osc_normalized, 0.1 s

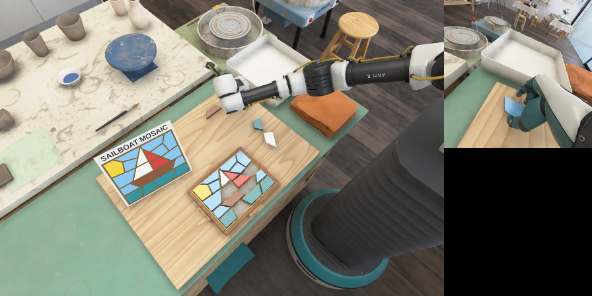R 157 -749 44, -3 -29 -96, -100 4 2, 29, tips 15 16 125, 15 77 126, 6 44 74, -10 41 66, -22 39 59. Base. Camera 701 -212 924, -32 -37 -87, -74 68 -1

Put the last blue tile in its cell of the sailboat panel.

[0.002, 0.001, -0.026, 0.000, 0.000, 0.000, 0.52, 0.000, 0.010, 0.000, 0.000, -0.015, 0.000, 0.000, 0.000, 0.000, 0.000, 0.000, 0.000, 0.000, 0.000, 0.000, 0.000, 0.000, 0.000]
